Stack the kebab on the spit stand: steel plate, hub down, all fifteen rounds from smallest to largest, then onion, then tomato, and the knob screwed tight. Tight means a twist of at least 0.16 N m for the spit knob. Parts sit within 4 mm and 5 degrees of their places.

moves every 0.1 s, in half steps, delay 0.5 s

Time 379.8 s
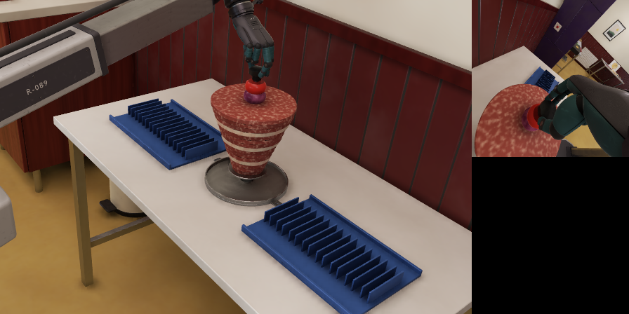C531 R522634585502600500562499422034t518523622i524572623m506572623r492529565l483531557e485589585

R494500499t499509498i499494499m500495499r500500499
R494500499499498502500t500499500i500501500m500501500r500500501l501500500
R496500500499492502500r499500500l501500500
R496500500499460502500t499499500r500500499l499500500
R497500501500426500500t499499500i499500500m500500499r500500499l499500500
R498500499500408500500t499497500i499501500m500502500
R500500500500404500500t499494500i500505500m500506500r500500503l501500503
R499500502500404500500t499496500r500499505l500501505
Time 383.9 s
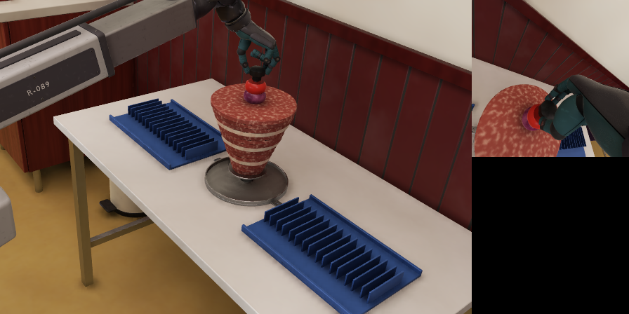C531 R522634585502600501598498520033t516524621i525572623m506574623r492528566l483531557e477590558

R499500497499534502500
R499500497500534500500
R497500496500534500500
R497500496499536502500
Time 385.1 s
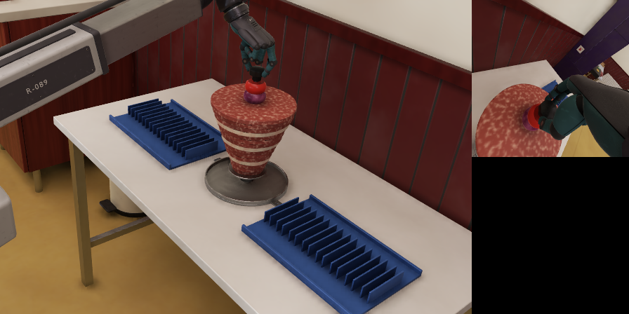C531 R522634585502600501585499448034t517524621i524572623m506574623r492528565l483531557e479589577

Rt503527490i496484497
hold
R493498496501502503500t505527490
Ri496485496
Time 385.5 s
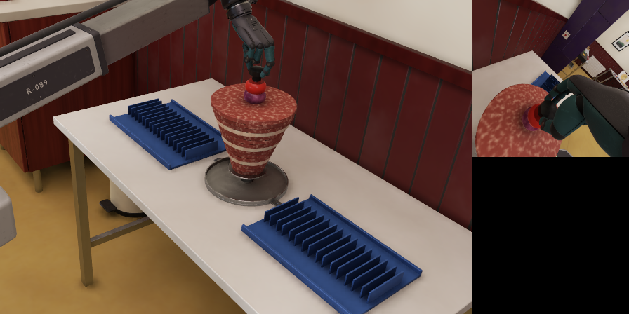C531 R522634585502600500570499429033t515524621i526571623m507574623r492529564l483531557e483589583

R498498499500500500500t506525491m498484495
hold
Ri497486497
hold
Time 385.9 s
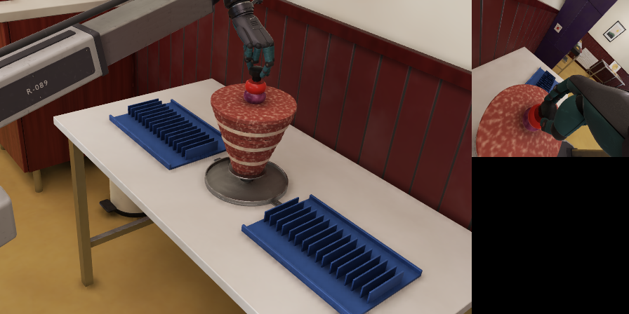C531 R522634586502600500563499422034t513524621i525571623m508574623r492529564l483531557e485589585

hold
R496498496t506520494i498488498m499487497
R494498495500500500500t502508498i499495499m500495499r500500499
R494498495t499500500i499500500m500501500r500500501l500500501
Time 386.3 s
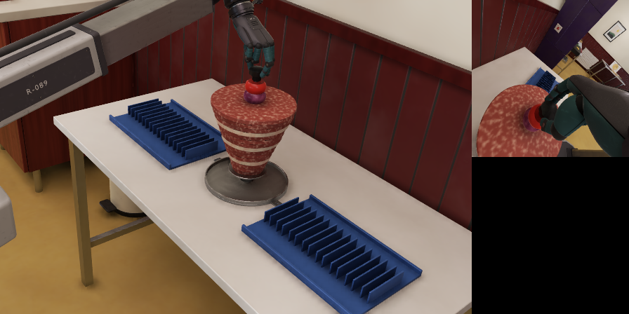C531 R523634586503600501563499423034t513524621i525571623m507574623r492529564l483531557e485589585

R494498495500494500500t499500500i499501500r499500500l499500500
R494498495499464502500t499500500m500501500r500500499l500500499
R497500496497432501500t499500500i499500500m500501500r500500499l501500500
R499500497498414499500t499498500i500501500m500503500l501500500
R500500500500410500500t500494500i500504500m500505500r500500503l500500504
R500500500500408500500i500504500m499503500r500501507l500500505
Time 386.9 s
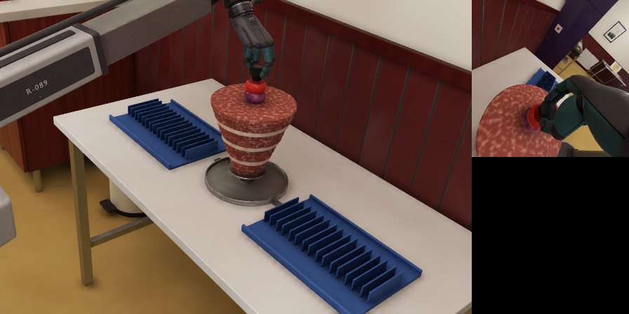C531 R522634585503600501564499423036t514523622i525573623m508575623r492529565l483531557e484589585

R499500502498414499500t501497500i499504500m499501500r500501505l500500509
R500500500499444497500i499501500m499498500l500500505
Rt501500500i499499500r499502507l500501508
hold
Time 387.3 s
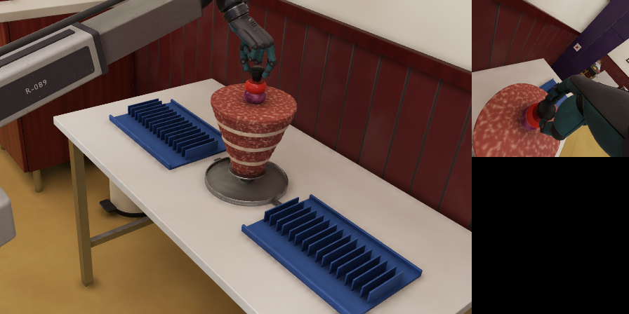C531 R522634584502600500589498454040t513521622i524575623m507577623r492529565l483531556e478589575

Rt501500500i500499500r499500505l500501506
Rt501501500m500498500r500500502l500501503
Rt500504500i500496500m500495500r500500501l500501502
Rt500508500i500495500m500495500
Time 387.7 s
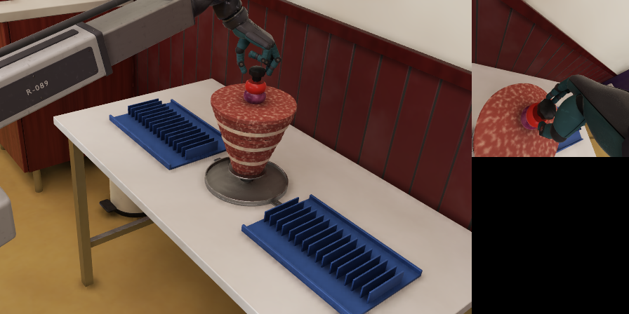C531 R521634585503600500600497508048t514517622i524580623m506580623r492530571l483531563e475590561

Rt500509500i500495500m500494500
Rt501502500m500497499r500500499
Rt501512496i499490499m500491497r500499497l501500498
R500500500499504502500t503527490i498483497m499483494r500499496l501499496
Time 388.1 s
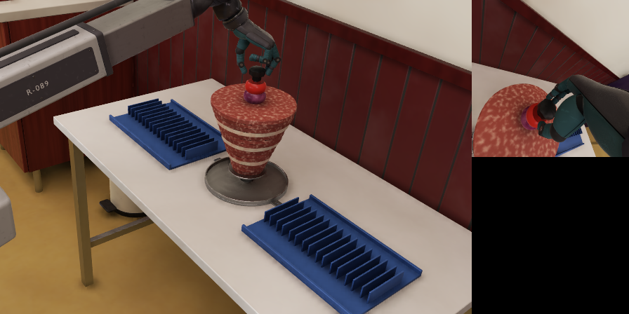C531 R521634585503600500600497509046t515517622i524578623m506577623r491531578l482532570e475590560

R499500502502516501500t504534485i498478495m499479492r500499496l502499496
R499498502502526501500r500499496l502499496
R498498499500532500500t506536484i498476494m500477492r500499496l502500496
R498498499500536500500t508536484r500499496l501499496
R498498499500536500500t510536484r500499496l501499496
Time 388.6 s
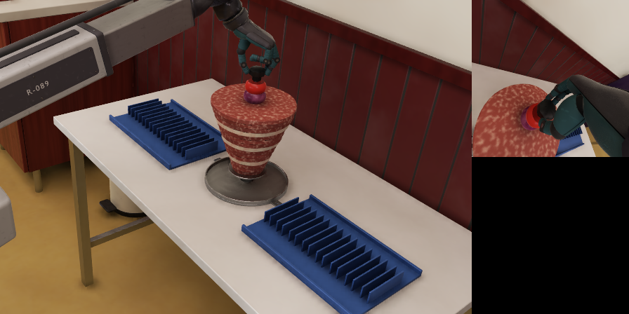C531 R522634584503600500600497509037t515523622i524575623m506574623r491531578l482532570e476590560

R498498499500534500500t511533485i495479495r500499496l500499496
R499498497499526502500t512530488i495482496m497479493r500499496
R500498500500488500500t513530488r500499496
Rr500499496l500501499
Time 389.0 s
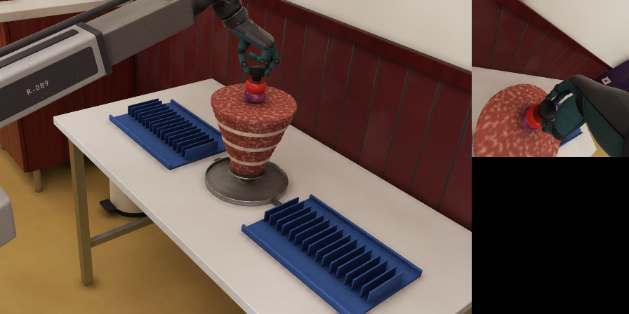C531 R522634585503600501600498494033t511525621i525573623m506573623r492530574l484531564e475590564

Rt512531487r500500496l500501499
R500500500
hold
R500500500500506500500t510527490i497483496m500483494r500500497l501500500
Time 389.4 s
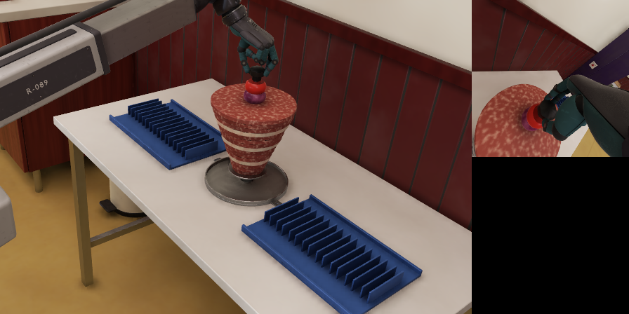C531 R522634585503600501596498472033t510525621i526572623m508574623r492529569l484530559e476589570

R500500500500510500500t509525491i497484497m500484495
R500498500500514500500t510524492i497485497m500485495
R499498502500516500500t510523492r500501498
R499500502500514500500
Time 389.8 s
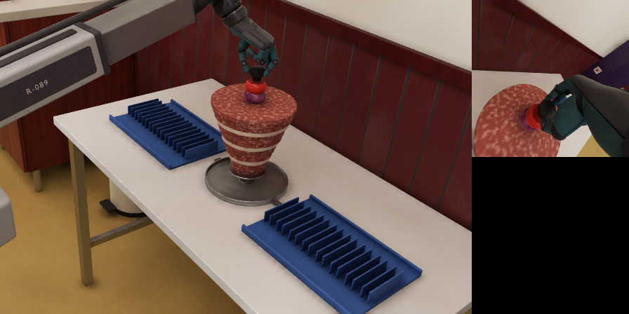C531 R522634585503600501598497482034t513524621i525573623m506573623r492528566l483531557e476590567

R500500500500498500500
Rt512523492
hold
hold
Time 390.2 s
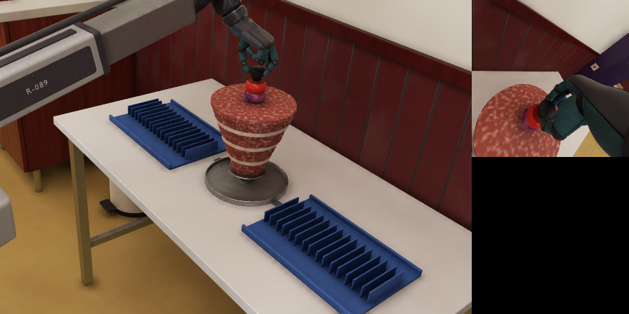C531 R522634585503600501597497475034t513524622i525573623m507573623r492528565l484531556e476590569

hold
Rt508518495i498489498m499489497
Rt503506499i499496500m500496499r500500499
Rt500499500i500501500m500501500r500500501l501500500
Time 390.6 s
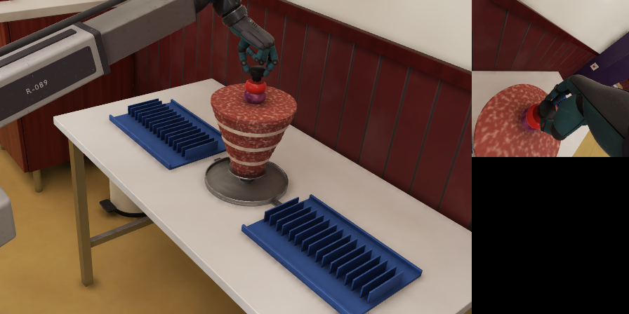C531 R522634585503600501597497476036t514523622i525573623m507573623r492529565l484531556e476590569

Rr499500500l500500499
Rt500499500i500501500m500501500r500500499l499500500
Rr500500499l500500501
Rt501497500i500503500m500503500l500500501
Rt501493500i499507500m500506500r500500503l500500502
Rt501491500i499509499m500509499r500499505l500500508
Rm500506499r499502509l500500507
Ri500502500r499502507l500501510
Rt501499500r499501504
Rr500501503l500501505
Rm499499500r500501503l499501504
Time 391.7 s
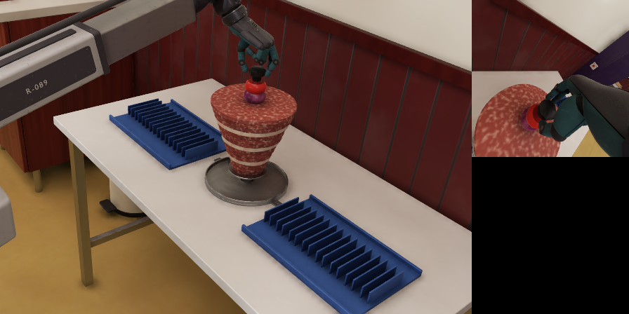C531 R522634585503600501597497475047t514517622i524579623m507579623r492529566l483531557e476590569

Rl500501502
Rl500501502
hold
R500496500t500497500i500502500m500503500
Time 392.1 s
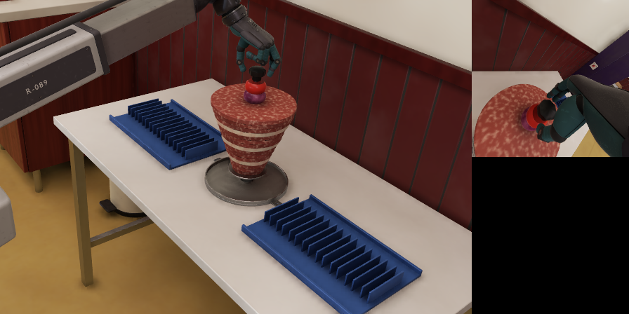C531 R522634585503600501597497475056t515512622i524583623m507584622r492530576l482531568e476590569

R498478499t500494500i500506500m500506500
R496458496t500491500i500509499m500509500l500500501
R484438487500498500500t500489500i500510498m500511500
R472424477500494500500t500489500i500510498m500511500
R456432467499484502500t500488500i500510497m500511500
R448448460499472502500t500490500i500509497m500510500
R442466455498464504500
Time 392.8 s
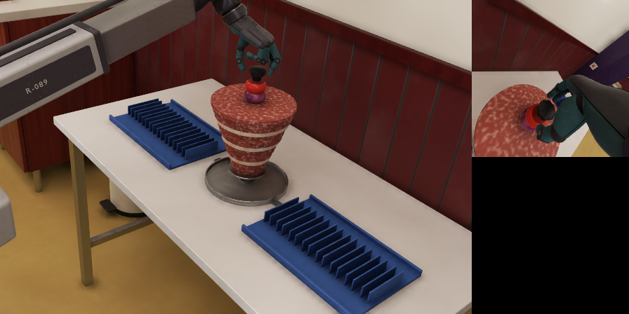C531 R522632585503600501597497475060t515510622i524585623m506585623r492531578l482532570e476588569

R439476451498464504500
R434486449498468504500
R431494450499472502500
R439500453499480502500
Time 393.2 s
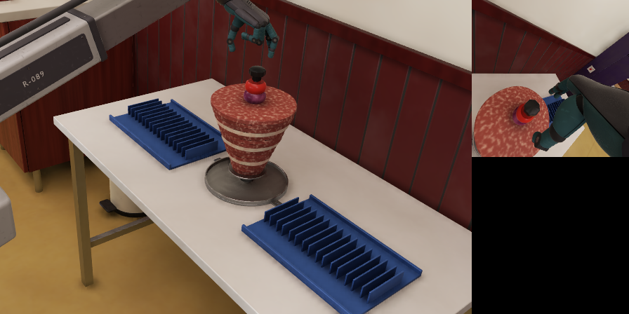C531 R517620581503600501598497478083t515498622i524596621m506597623r492531578l482532570e470576564

R450502461499488502500
R466502474
R479502485
R490502493
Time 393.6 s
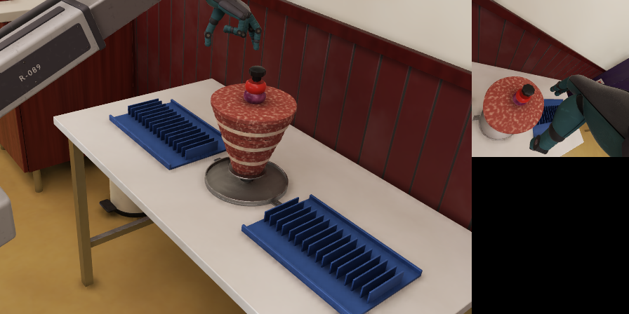C531 R505612571501600501600499502093t515490622i524604619m506605623r492531578l482532570e459572548

hold
hold
hold
hold
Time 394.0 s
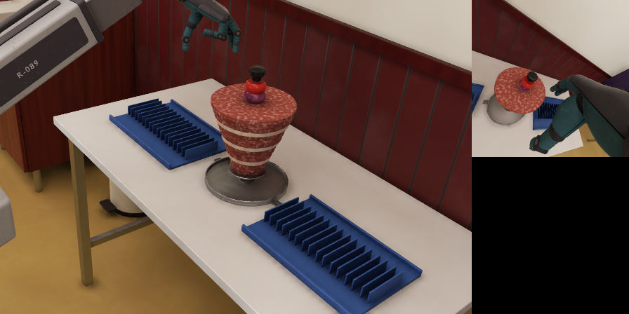C531 R491612561501600500599499516093t515490622i524604619m506605623r492531578l482532570e448573537

hold
hold
hold
hold
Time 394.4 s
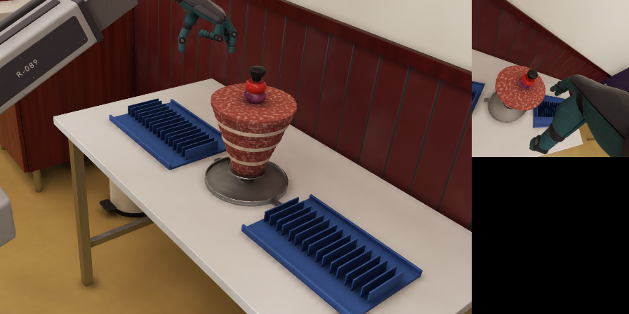C531 R490612560500600500599500516093t515490622i524604619m506605623r492531578l482532570e447573536

hold
hold
hold
hold
